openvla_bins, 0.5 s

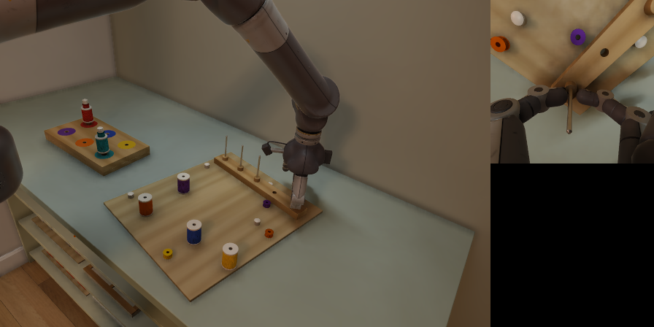R 130 91 917, -8 84 53, 13 -52 84, 11, tips 0 -18 158, 30 125 157, 0 16 160, -30 125 157. Base. Camera 606, 8 -84 -53

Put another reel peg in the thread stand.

128 129 129 128 128 128 0 128 131 128 128 128 128 128 122 128 128 128 128 128 128 128
